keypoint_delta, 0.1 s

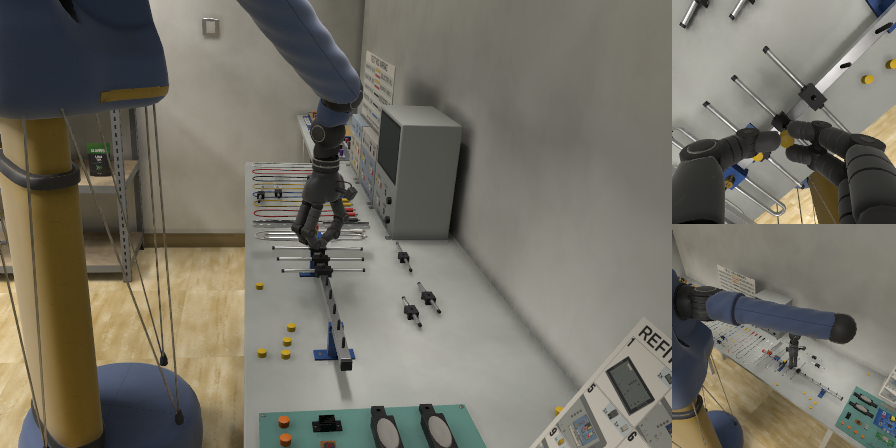R -2 554 1282, 0 100 0, -67 -1 -74, 6, tips 0 -15 158, 15 13 159, -15 13 160. Base. Camera 676, 2 37 93, 100 -6 0

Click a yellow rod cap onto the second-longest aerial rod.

R501505500497499495505499504t500502499i500498499m500498499 B500500500
